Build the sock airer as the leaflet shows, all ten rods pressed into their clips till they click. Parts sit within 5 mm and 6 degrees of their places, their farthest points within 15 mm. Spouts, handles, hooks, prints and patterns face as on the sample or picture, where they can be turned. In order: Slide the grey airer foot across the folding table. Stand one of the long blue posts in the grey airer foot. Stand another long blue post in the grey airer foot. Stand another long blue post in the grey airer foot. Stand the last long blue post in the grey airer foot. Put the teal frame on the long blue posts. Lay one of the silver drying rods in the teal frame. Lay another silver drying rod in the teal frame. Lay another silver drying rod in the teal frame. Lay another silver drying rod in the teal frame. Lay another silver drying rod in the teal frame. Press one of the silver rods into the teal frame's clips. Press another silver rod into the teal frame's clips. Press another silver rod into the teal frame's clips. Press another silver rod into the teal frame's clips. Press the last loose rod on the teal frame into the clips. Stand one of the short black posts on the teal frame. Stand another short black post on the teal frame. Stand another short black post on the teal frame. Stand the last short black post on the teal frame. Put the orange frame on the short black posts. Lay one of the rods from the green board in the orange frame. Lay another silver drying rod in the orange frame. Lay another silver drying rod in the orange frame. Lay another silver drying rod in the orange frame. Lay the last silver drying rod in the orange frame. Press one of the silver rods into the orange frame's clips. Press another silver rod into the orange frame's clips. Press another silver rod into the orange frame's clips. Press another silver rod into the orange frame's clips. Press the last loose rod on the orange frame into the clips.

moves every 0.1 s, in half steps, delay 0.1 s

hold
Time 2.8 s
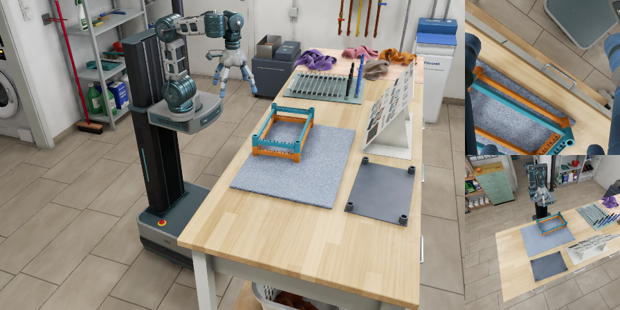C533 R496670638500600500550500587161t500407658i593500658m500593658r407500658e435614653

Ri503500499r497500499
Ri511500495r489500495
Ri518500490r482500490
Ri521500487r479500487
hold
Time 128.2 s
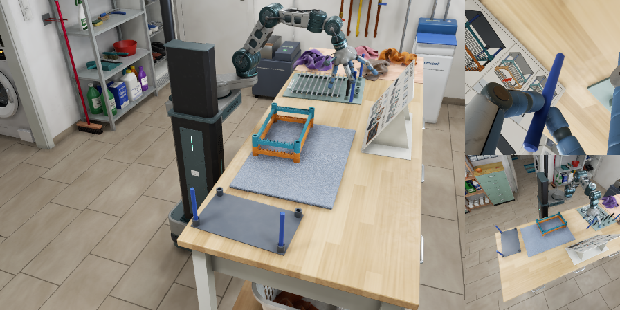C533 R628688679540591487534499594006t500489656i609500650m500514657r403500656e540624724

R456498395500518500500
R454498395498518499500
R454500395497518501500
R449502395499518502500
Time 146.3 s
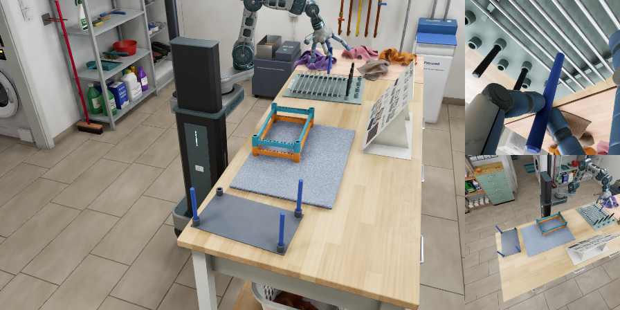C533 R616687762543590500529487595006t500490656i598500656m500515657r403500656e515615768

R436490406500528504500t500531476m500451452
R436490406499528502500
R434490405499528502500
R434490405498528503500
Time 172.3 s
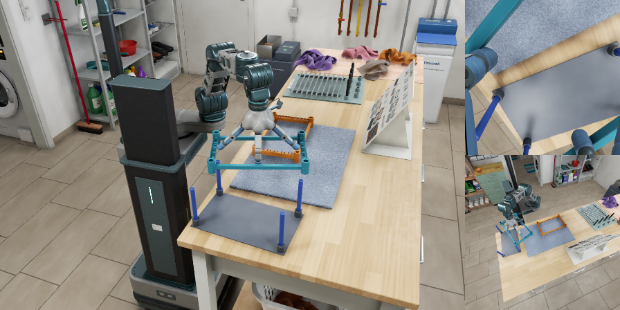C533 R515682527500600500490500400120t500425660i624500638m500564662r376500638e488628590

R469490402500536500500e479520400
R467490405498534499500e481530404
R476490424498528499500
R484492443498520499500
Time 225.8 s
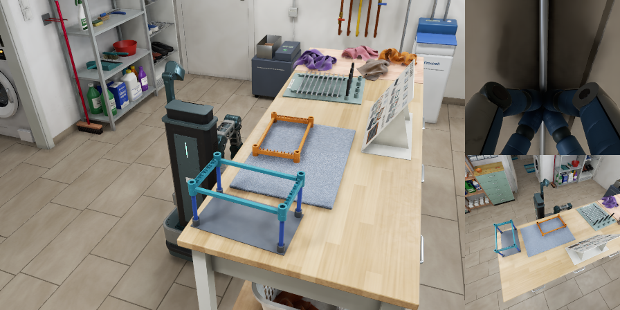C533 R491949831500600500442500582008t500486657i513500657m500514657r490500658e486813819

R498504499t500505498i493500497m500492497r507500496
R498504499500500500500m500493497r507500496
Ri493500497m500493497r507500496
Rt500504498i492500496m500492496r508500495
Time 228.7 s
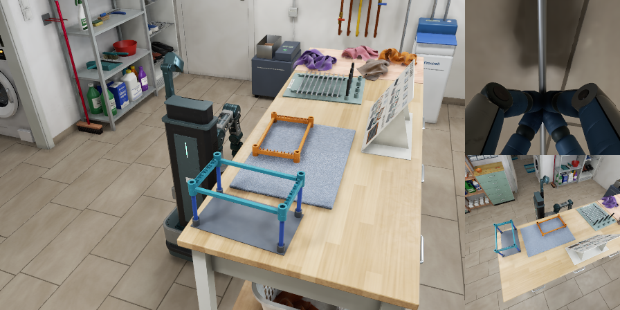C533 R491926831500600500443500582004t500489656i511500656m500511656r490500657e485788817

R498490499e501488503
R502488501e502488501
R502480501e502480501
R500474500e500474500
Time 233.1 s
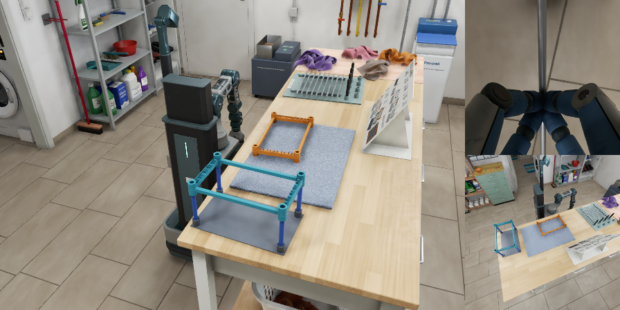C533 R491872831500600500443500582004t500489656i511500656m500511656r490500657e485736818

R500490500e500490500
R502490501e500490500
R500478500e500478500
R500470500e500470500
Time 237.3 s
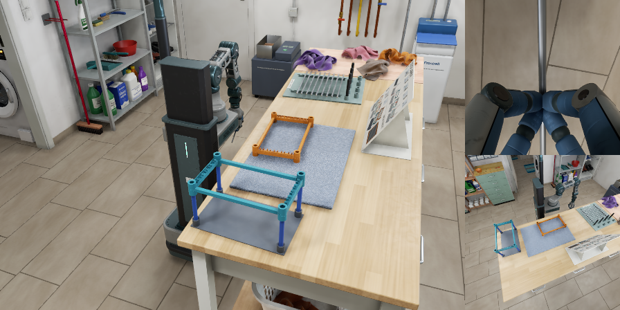C533 R491829831500600500442500582004t500489656i511500656m500511656r490500657e485692818

R502466501e500464500
R498458499e500458500
R498472499e500472500
Re498490499
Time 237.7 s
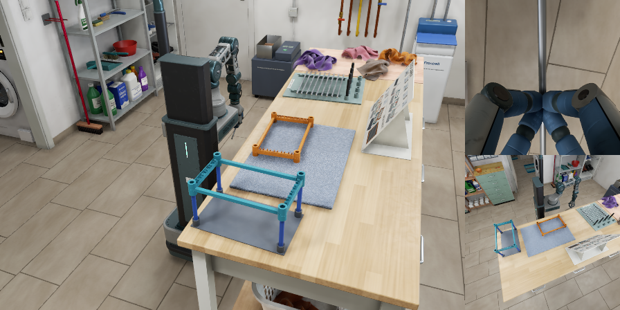C533 R491822831500600500442500582004t500489656i511500656m500511656r490500657e485686818

R500478500e500478500
R500472500e500472500
R500474500e500474500
R500478500e500480500
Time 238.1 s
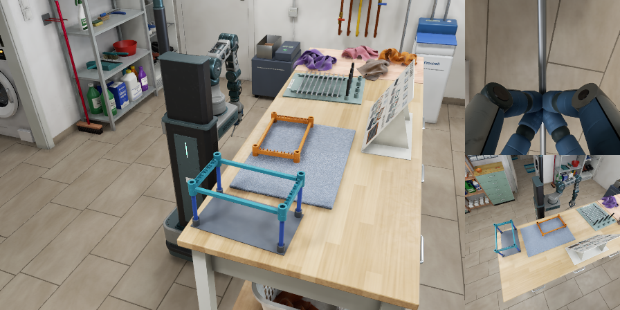C533 R491818831500600500442500582004t500489656i511500656m500511656r490500657e485681818

R502476501e500476500
R500466500e500466500
R500472500e500472500
R501476498e502476501
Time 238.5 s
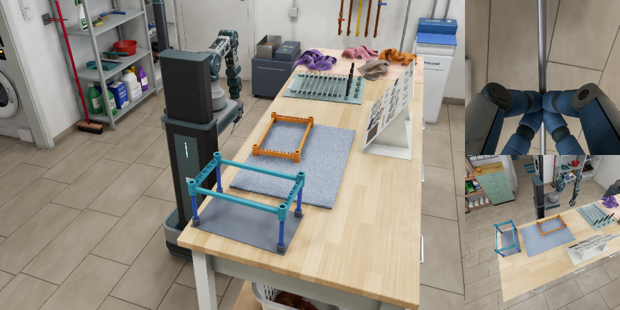C533 R491812831500600500442500582004t500489656i511500656m500511656r490500657e485675818

R500476500e499474502
R500482500e501482503
hold
R499498502
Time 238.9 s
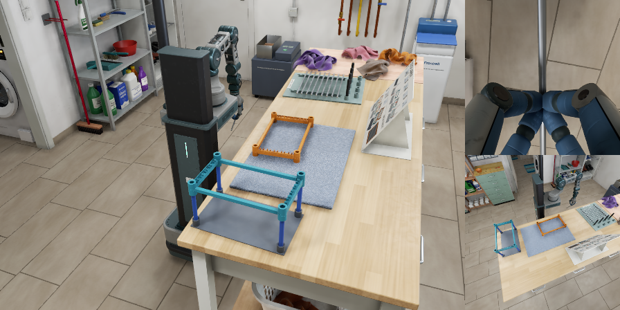C533 R491808831500600500442500582004t500489656i511500656m500511656r490500657e485672818

R500498500
hold
hold
R500476500
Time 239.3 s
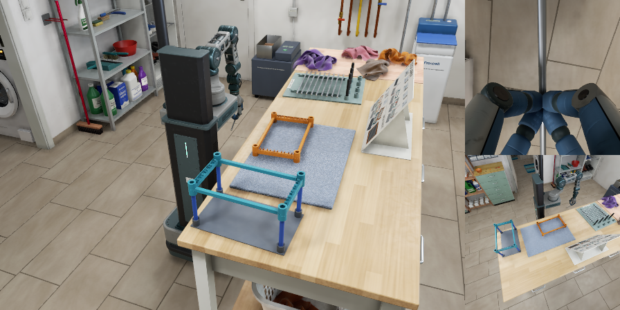C533 R491808831500600500442500582004t500489656i511500656m500511656r490500657e485672818

R500452500
R500424500
R500406500i485500491m500485491r516500490
R500394500
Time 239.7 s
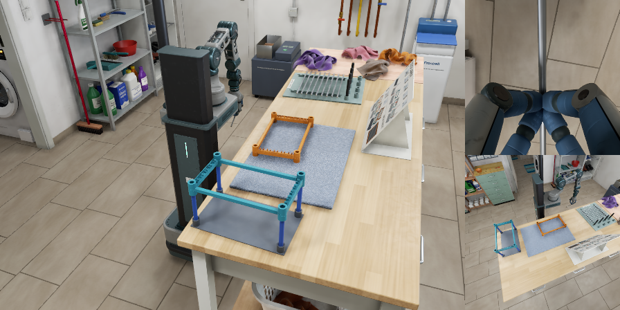C533 R491796831500600501443500582003t500489656i511500656m500511656r490500657e484658814

R500390500t500510495i483500490m500483490r518500489
R500388500t500511493i481500488m500481488r520500487
R500388500t500512493i480500487m500480488r521500486
R500388500
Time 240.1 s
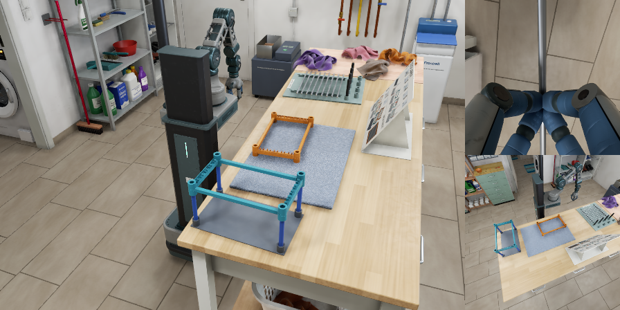C533 R491773831500600501443500582003t500489656i511500656m500511656r490500657e479639803

R500388500
R500394500
R501402498
R507420495e480468447
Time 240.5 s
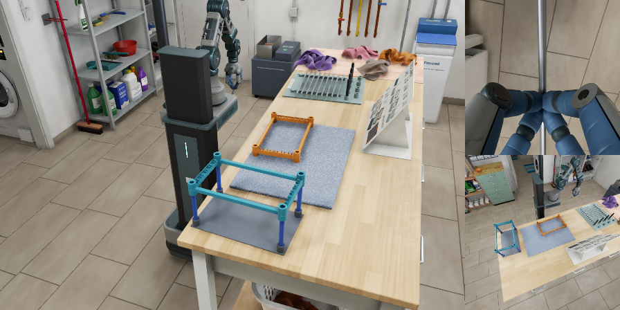C533 R491751831500600501443500582003t500489656i511500656m500511656r490500657e473626789

R519438490499502502500e487478458
R542452478e505482464
R565460466500502500500e521484464
R584468454500504500500t500510495i483500490m500483490r518500489
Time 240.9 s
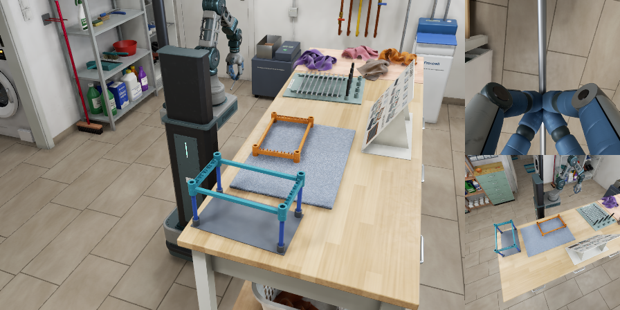C533 R497738827500600501443499582003t500489656i511500656m500511656r490500657e473622780

R591472449500504500500t500508496i486500492m500487492r515500491
R594472448497504501500
R594472448497504501500i485500491m500486491r516500490
R594474448500504500500i486500492m500487492r515500491
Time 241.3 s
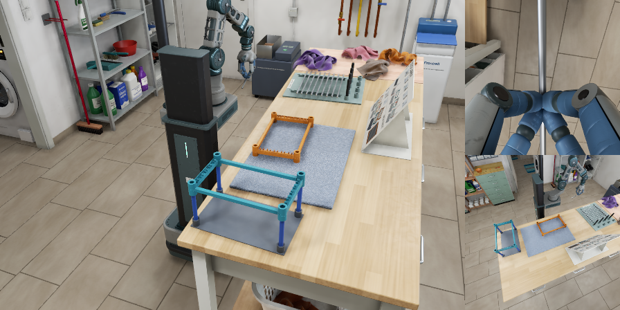C533 R515732816500600500446499584003t500489656i511500656m500511656r490500657e480620773

R594474448500504500500
R594474448500504500500
R594474448498504499500
R594472448498506499500
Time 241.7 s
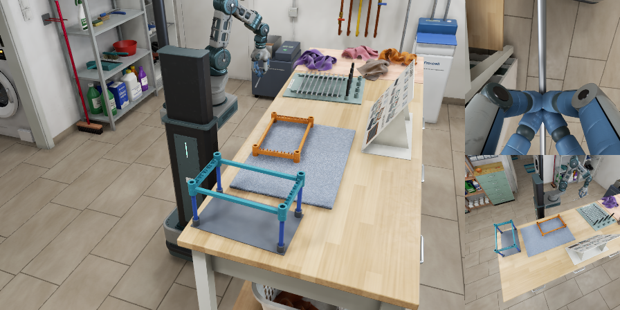C533 R535726804499600501448499585003t500489656i511500656m500511656r490500657e489619768

R594472448
R594474448500504500500
R595474446500504500500
R595474446501506498500
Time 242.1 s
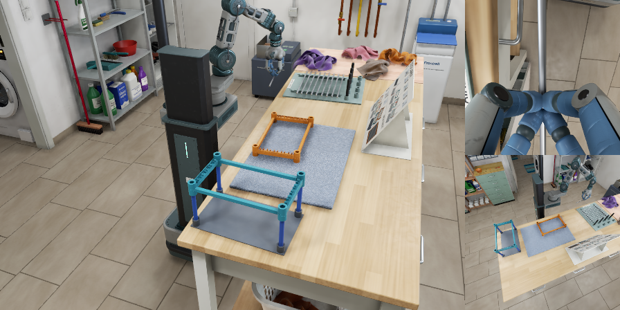C533 R554720792499600500451499587003t500489656i511500656m500511656r490500657e500620764

R594474448
R588478451500504500500
R580484456
R557500468498502499500
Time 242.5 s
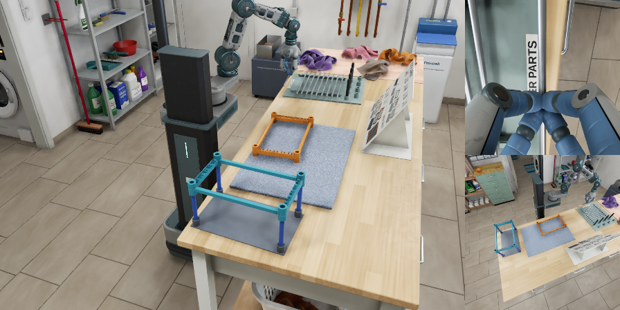C533 R573716781499600501454499589003t500489656i511500656m500511656r490500657e512622760

R534512480e524512502
R515512495t500509495i484500491m500484491r517500490
Rt500508496i486500492m500487492r515500491
hold
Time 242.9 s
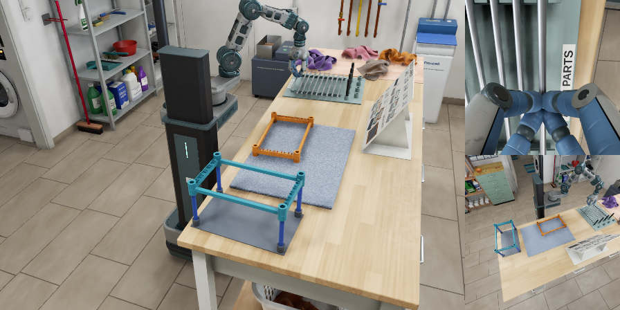C533 R580717777500600500454500589003t500489656i511500656m500511656r490500657e516624760

R498500499
hold
R498504499500502500500
R498510499
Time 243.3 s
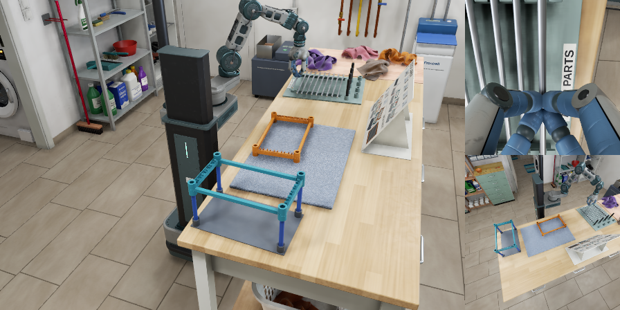C533 R580717777500600500454500589003t500489656i511500656m500511656r490500657e516624760

R498518499
R498522499
R498522499
R500518500
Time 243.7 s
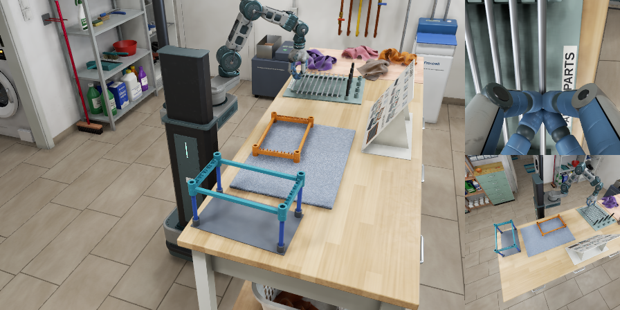C533 R579721777500600500455500589003t500489656i511500656m500511656r490500657e517624760

R500514500
R500510500
R500506500
hold
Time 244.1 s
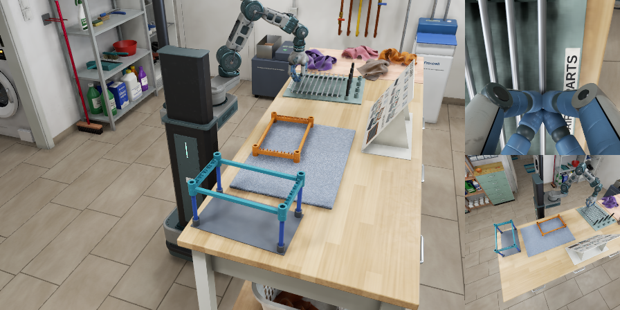C533 R579724777500600500455500589003t500489656i511500656m500511656r490500657e518625761

hold
Rt500507496m500487493
R499500502t500504497i491500494m500491495r509500494
Rt500497500i501500499m500500499r499500498
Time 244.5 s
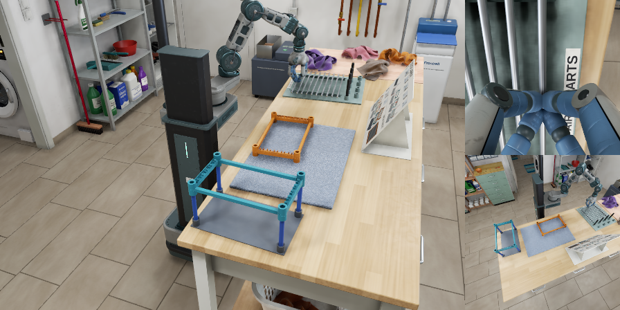C533 R579724777500600500455500589004t500489656i511500656m500511656r490500657e518625761

Rt500493502i507500501m500507501r492500501
Rt500493502i508500501r491500501
Rr492500501
Ri503500501m500503501r496500501
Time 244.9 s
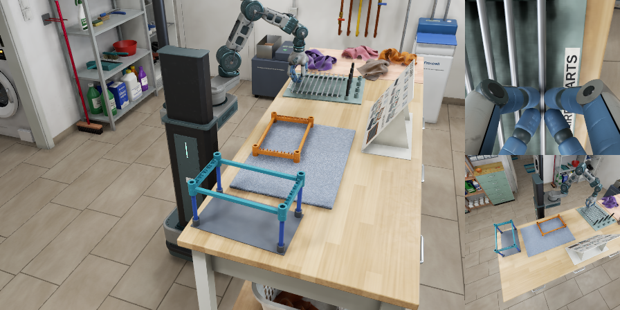C533 R579724777500600500455500589017t500482658i518500657m500517657r482500657e518625761

Rr499500500
R500496500
R500490500
R500482500
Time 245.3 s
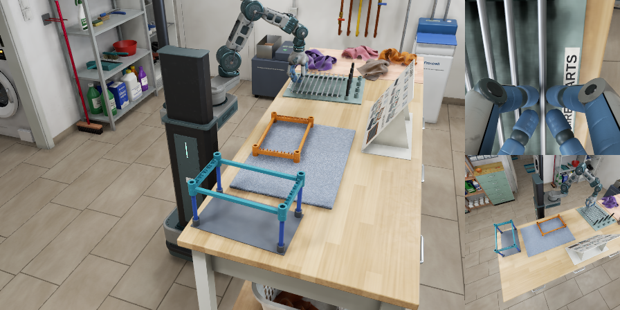C533 R579723777500600500455500589018t500481658i519500658m500518657r481500657e517625761

R500472500
R500462500
R501456498
R499456497
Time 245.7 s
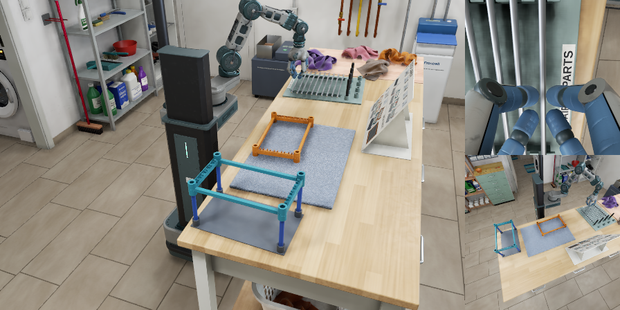C533 R579716777500600500455500589018t500481658i519500658m500519657r481500657e515623760

R501472498
R500490500
hold
hold
